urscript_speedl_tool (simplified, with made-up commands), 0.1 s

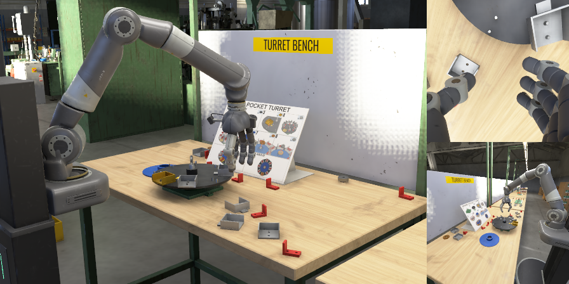R 66 456 1636, -1 100 2, 41 -1 91, 66, tips 0 -46 176, 30 43 178, 0 44 178, -30 43 178. Base. Camera 1450, -1 23 97, 100 3 0

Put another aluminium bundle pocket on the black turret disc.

speedl(in_tool([-0.122, -0.132, 0.022, 0.03, -0.07, 0.77]), a=5)
rq_move(145)
set_thumb([0.000, 0.000, 0.000])
set_index([0.000, 0.000, 0.000])
set_middle([0.000, 0.000, 0.000])
set_ring([0.000, 0.000, 0.000])
set_base([0.000, 0.000, 0.00])
